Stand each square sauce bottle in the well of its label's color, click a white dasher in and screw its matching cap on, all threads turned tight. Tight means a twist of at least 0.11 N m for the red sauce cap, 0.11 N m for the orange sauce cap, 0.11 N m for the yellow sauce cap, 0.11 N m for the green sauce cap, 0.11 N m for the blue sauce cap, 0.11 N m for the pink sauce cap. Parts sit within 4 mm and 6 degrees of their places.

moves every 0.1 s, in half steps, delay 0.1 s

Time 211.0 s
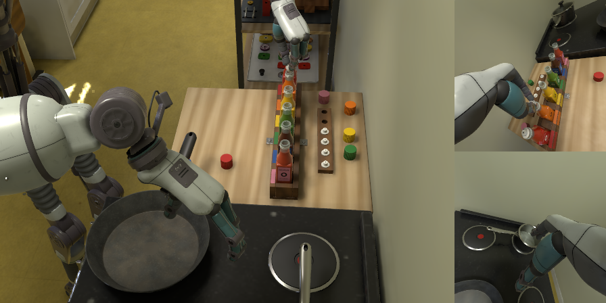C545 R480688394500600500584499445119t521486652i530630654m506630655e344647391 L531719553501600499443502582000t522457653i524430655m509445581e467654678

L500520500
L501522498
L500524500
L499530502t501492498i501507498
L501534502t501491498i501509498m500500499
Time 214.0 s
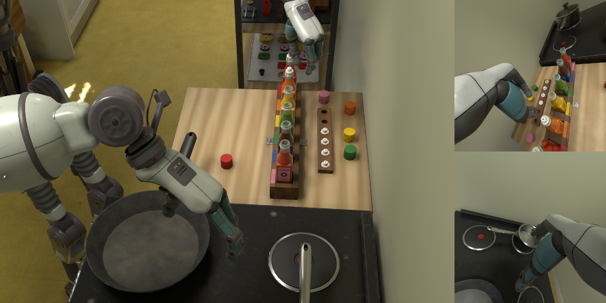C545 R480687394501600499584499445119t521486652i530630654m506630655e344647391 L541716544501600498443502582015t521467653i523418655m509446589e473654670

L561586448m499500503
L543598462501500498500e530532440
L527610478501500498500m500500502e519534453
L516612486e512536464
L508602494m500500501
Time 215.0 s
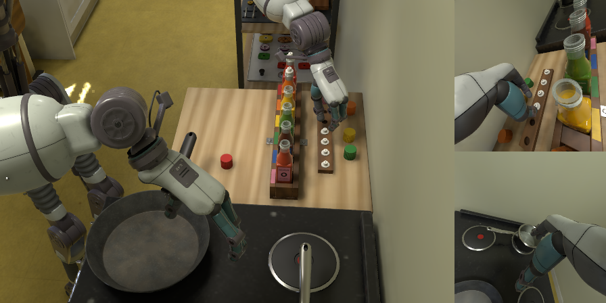C545 R480688394500600500584499445119t521486652i530630654m506630655e344647391 L555754532501600500444501583013t521465653i523418655m508446593e485668648

hold
hold
hold
L502502499
hold
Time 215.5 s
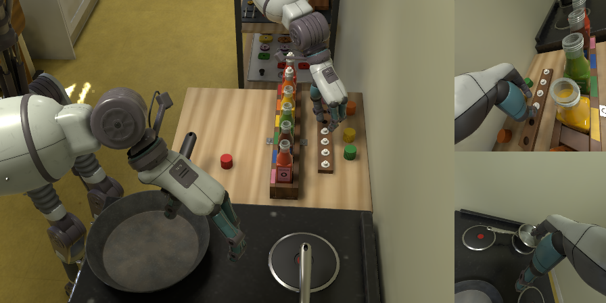C545 R480688394500600500584499445119t521486652i530630654m506630655e344647391 L555754532501600500444501583013t521465653i523418655m508446593e484669648

hold
hold
L498516501t500499500i500502500
L498532501502500501500t500495500i500505500
L499536502
L502526501t500496500i501505500
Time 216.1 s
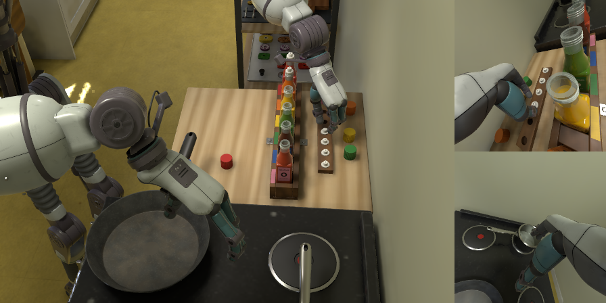C545 R480688394500600500584499445119t521486652i530630654m506630655e344647391 L555758532500600500444500583011t521464653i523420655m508446593e485670647

L502514501t500496500i501505500
Lt500496500i501504500
Lt500496500i501505500
Lt500501500i501506500
Li501506500
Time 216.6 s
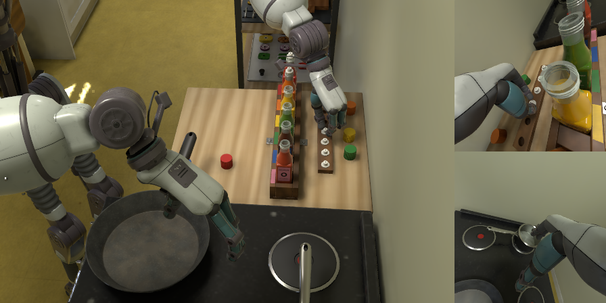C545 R480688394500600500584499445119t521486652i530630654m506630655e344647391 L555760532501600500444501583002t521458653i524425655m508446593e485671646

L497504503i501508500
L497480503t500498500i500506499
L497446503t501493499i501508498m500500499e501472513
L498404499t501488497i501509496m500500496e499458518
L494384500t501488497i502510496e496456522
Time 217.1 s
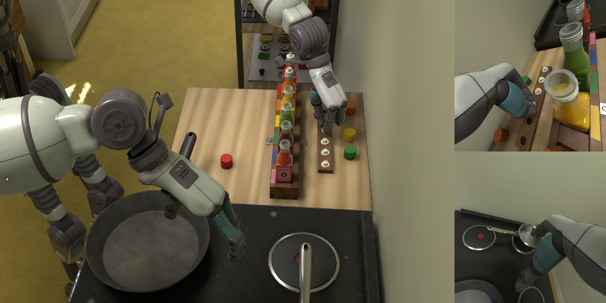C545 R480688394500600500584500445119t521486652i530630654m506630655e344647391 L555755532501600500444500583000t521458653i525434655m508446593e485669648

L487382503t501490497i502508497m500500496e494460523
L481384503t500501501i500498501m500500503e494460523
L466390503t499499501e490462528
L448402507t499498501i499499501m500500504e485468533
L423434511t500496500e479478542
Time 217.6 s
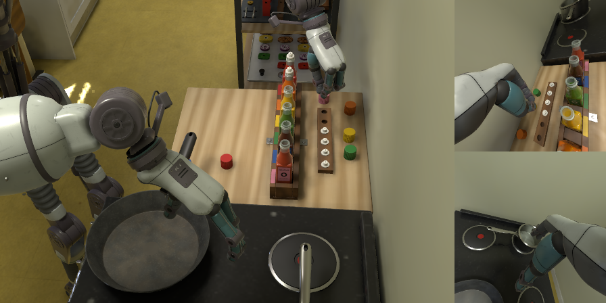C545 R480688394500600500584500445119t521486652i530630654m506630655e344647391 L550725533501600500444500583000t522453653i526435655m508446591e483658655

L403472514t500498499i500502499e473486547
L413506514t501493498i501508498m500500498
L442514509m500501496
L470514504t501496499i501504499
Lm500500496
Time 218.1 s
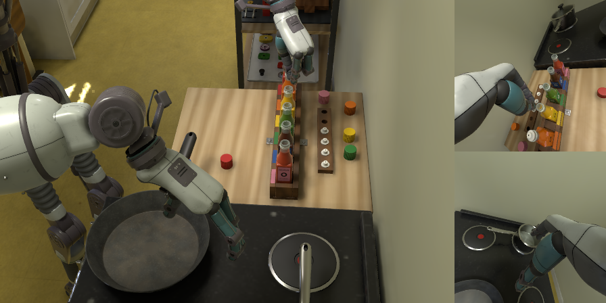C545 R480687394501600500584499445119t521486652i530630654m506630655e344647391 L530717535501600500443501583000t521451653i525435655m508446591e477655665

L501502498499500502500m500500497
Lt500497499i500503499m500499497
L504502499
L530504498500502500500t500501499i500498500m500499501
L560510493500504500500t500509500i499489501m500500505
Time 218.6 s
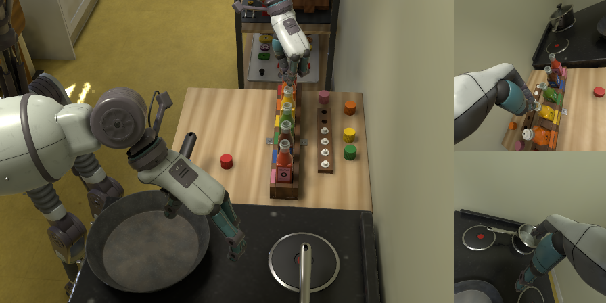C545 R480688394500600500584499445119t521486652i530630654m506630655e344647391 L529718535500600500444500583000t521452653i525435655m508446586e477655665

L586526490500504500500t500514500i498481501m500500507
L595546486500506500500i498486500
L584572489500506500500e525522453
L564592492498506499500e520526458
L538606498499506498500
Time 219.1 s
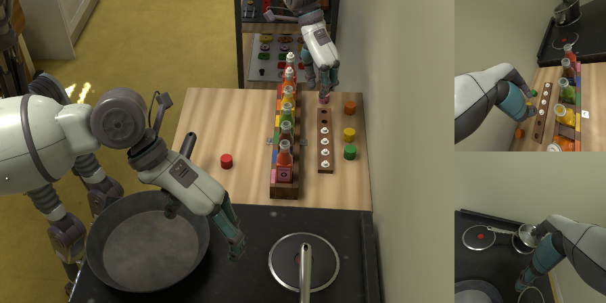C545 R480688394500600500584499445119t521486652i530630654m506630655e344647391 L549728533499600500448499585013t521465653i523419655m508446593e483659655

L519608499499506498500
L506596502501506498500
L502574501501504498500
L500538500
hold
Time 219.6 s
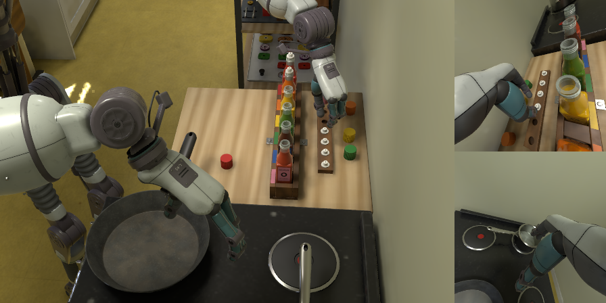C545 R480688394500600500584499445119t521486652i530630654m506630655e344647391 L555753533500600500452500588013t521466653i523419655m508446593e485668648

L498500499
hold
hold
hold
L500516500t500497500i500504500
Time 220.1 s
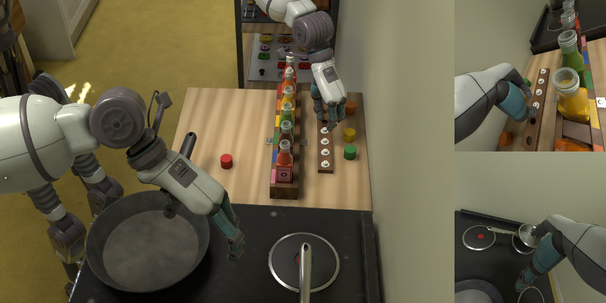C545 R480688394500600500584499445119t521486652i530630654m506630655e344647391 L555754533500600500452500588013t521466653i523419655m508446593e484669648

L500532500t500495500i500506500e502506492
L498536499
L500526500t500496500i501506500
L501516502t500496500i501506500
Li501506500
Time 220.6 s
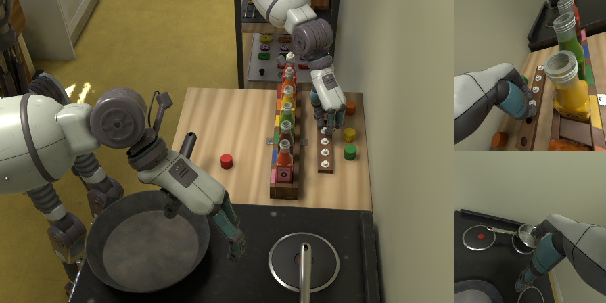C545 R480688394500600500584499445119t521486652i530630654m506630655e344647391 L555760532500600500452500588005t521461653i524425655m508446593e485671646

L499510504t500496500i501507499
Lt500496500i501508499
Lt500501500i501506499
L498506506t500496499i501508498m500500499
L498480506t501491497i502511496m500501496
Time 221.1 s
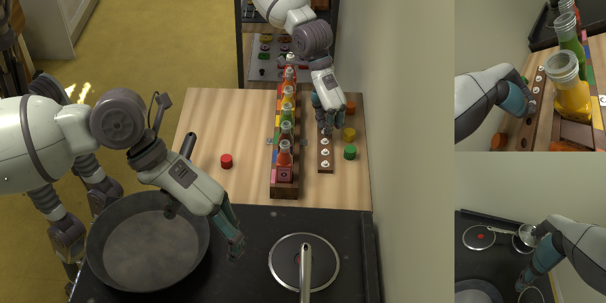C545 R480688394500600500584500445119t521486652i530630654m506630655e344647391 L555760532501600499452501588000t521458653i524429656m508446593e485671646

L499446504t501487496i502513495
L500404500t502487496m500500496
L494386498t502490497i501509497m500500496e499454520
L487382503t503492498i501508498m500500496e496452522
L479384503t503491498i501509498m500500496e494458523
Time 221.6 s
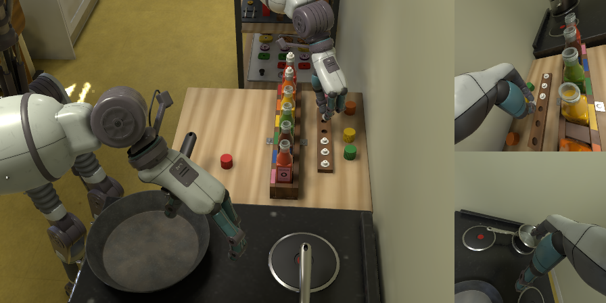C545 R480688394501600500584499445119t521486652i530630654m506630655e344647391 L554743533501600500452501588000t520457653i524431655m508446587e484665650

L466386503t503490498i502511497m500500496e488462530
L448404507t503488497i502512496m500500496e485468533
L423436511499502502500t503487496i502513495m501500496e479476542
L404472512i502512496m500499497
L414504512
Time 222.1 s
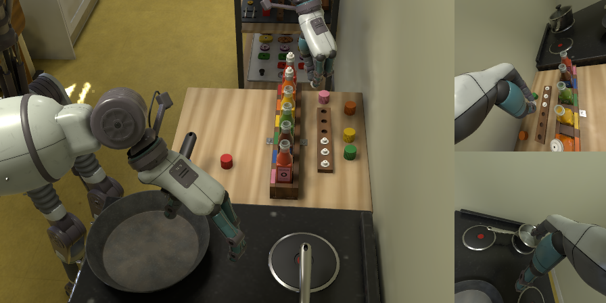C545 R480688394500600500584499445119t521486652i530630654m506630655e344647391 L543717534501600500452501588000t520458653i525432655m509446581e480655659

L440514509m500498499
L470514502
L492508500
Lt503489497i501510496
Lt503493498i500507497
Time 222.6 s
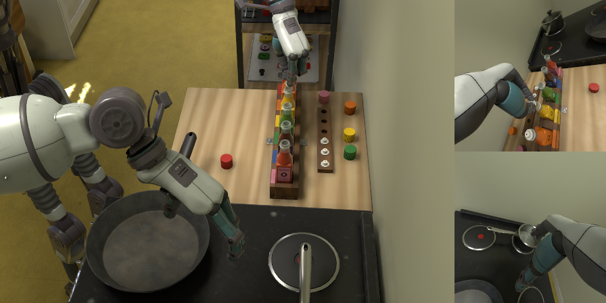C545 R480688394500600500584499445119t521486652i530630654m506630655e344647391 L529718536501600500453501588000t520457653i525432656m509444579e476655665

Lt503494498i500505498m500501501
hold
L499500502m500501502
Lt503493499
L500500500
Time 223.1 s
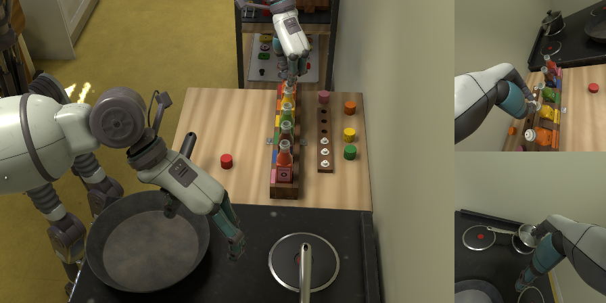C545 R480688394500600500584499445119t521486652i530630654m506630655e344647391 L529718536500600500453500588000t521458653i524431655m509445580e476655665

hold
hold
hold
L500504500498500499500t500493498i501507498
L500506500496500499500i501508498
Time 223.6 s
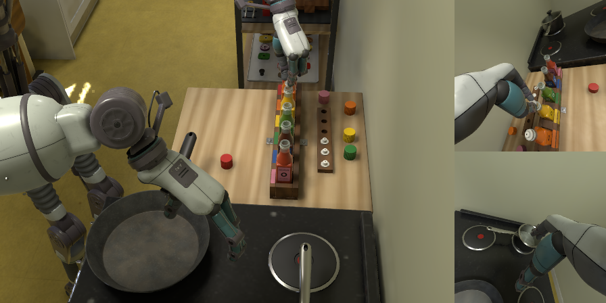C545 R480688394500600500584499445119t521486652i530630654m506630655e344647391 L529718536500600500453500588000t523457653i524430655m509445581e476655665

L500512500496500499500m500500499
L498514499
L498520499
L500524500
L502526501
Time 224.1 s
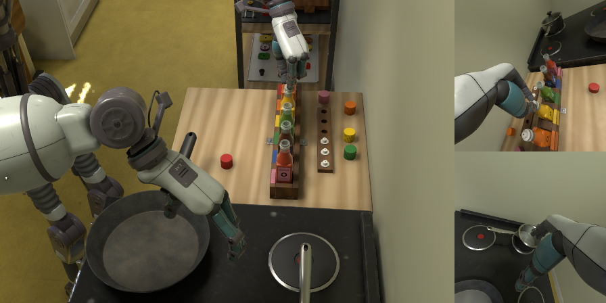C545 R480688394500600500584499445119t521486652i530630654m506630655e344647391 L529721536501600498453502588000t523457653i524431656m509445580e476656666

L499532502t500491497i501509497m500499499
L501534502t501490497i502510497
L503534503t500489497i502512496
L503534503501500502500t500488497i502514495
Lt501486496i503515494
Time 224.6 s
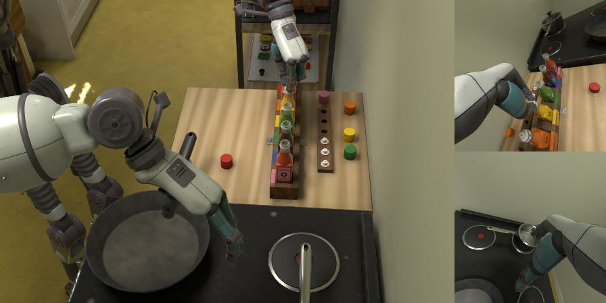C545 R479688394501600500584499445119t521486652i530630654m506630655e344647392 L528723535502600497453504588000t522458653i525431655m509444579e476657666

L503522503t501485496m500500499
L503512503i503515495
L502500501
L502490501
L502490501
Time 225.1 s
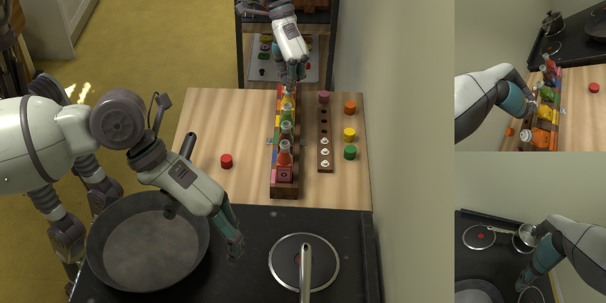C545 R480688394500600500584500445119t521486652i530630654m506630655e344647391 L528722535500600497453503588000t522457653i526432655m509444578e476657666

Lt501488496i501513495
Lt501486496i501515495
Li502515494
hold
Lt501489497i502512496
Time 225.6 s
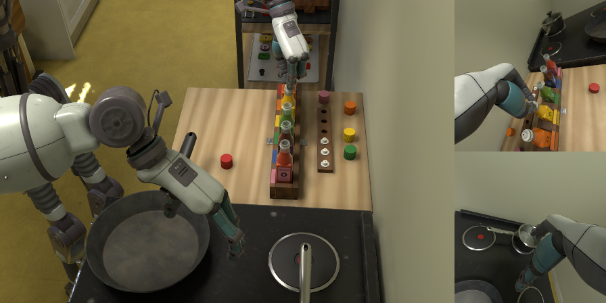C545 R480687394501600500584499445119t521486652i530630654m506630655e344647391 L529721536501600497453503588000t521457653i525432655m509444578e476657666

L500506500t501496499i500504499
L500510500t501500500i499499500
Lt500501500
Li500499500
Lt500501500i500499500
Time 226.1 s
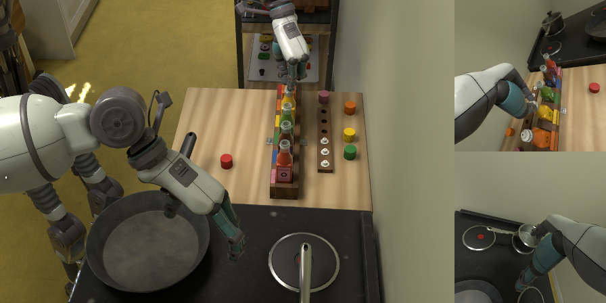C545 R480688394501600500584499445119t521486652i530630654m506630655e344647391 L529722535501600497453503588001t521459654i524430656m509444578e476657666

L500498500t500503500i499497500
L505476497t500506499i499491499m500502503e502486499
L515454491500498500500t500509499i498488499m500501505
L546464473502496501500t500506500i499491500m500501510
L575498458502496501500t500502500
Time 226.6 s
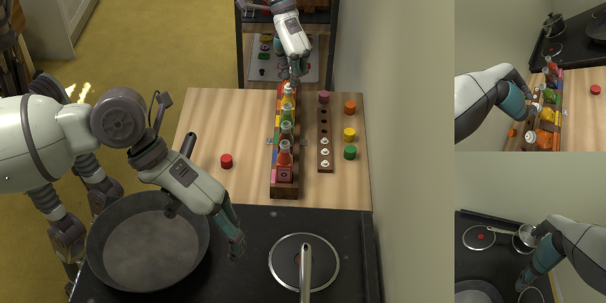C545 R480688394500600500584499445119t521486652i530630654m506630655e344647391 L530717535501600497452503588010t521465653i523423655m509446581e476655665

L586538450502494501500t500499500i500499500
L580566455502494501500t500497500m500500503e535522431
L561590465502494499500m500500503e526528441
L544600476501494496500e519534453
L524612488501492498500m499500503e511540466
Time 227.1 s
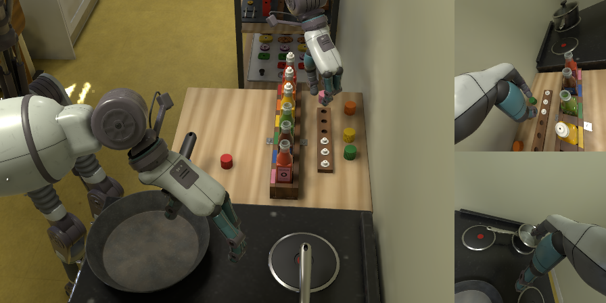C545 R481688394500600500584500445119t521486652i530630654m506630655e344647391 L549727524499600499448500586013t521466653i523418655m509446590e486659648

L514612493501492498500e505540472
L509596496e501534480
L504574499501496498500
L499546502
L498516501
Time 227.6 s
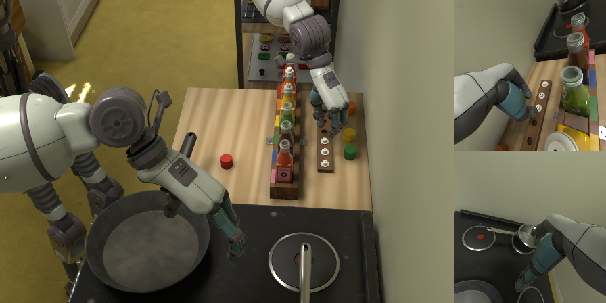C545 R480688394500600500584499445119t521486652i530630654m506630655e344647391 L554752522500600500444500583013t521465653i523418655m508446593e488669641

hold
hold
hold
hold
L502502499
